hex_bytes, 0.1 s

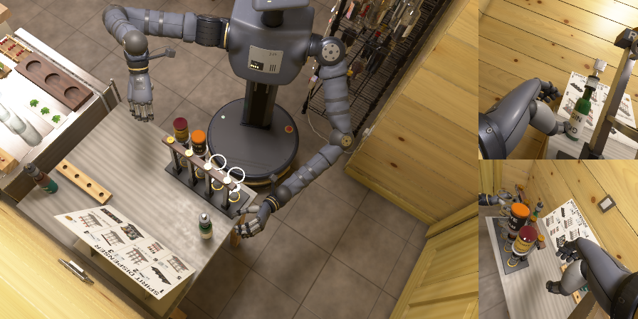R -245 1121 696, 0 100 0, 7 0 -100, 58, tips 15 10 124, 21 83 125, 4 83 125, -12 83 122, -28 86 109. L 52 1378 387, -96 14 -23, -11 56 82, 58, tips 15 -10 125, 21 -83 126, 4 -83 126, -12 -84 122, -28 -86 109. Base. Camera 1463, 4 91 42, 100 -4 0

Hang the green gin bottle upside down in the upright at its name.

8008008008008008006558008008008008008008008008008008008008008008008037C886875E7F667E63B800800800800800800800800800800800800800800800800800800
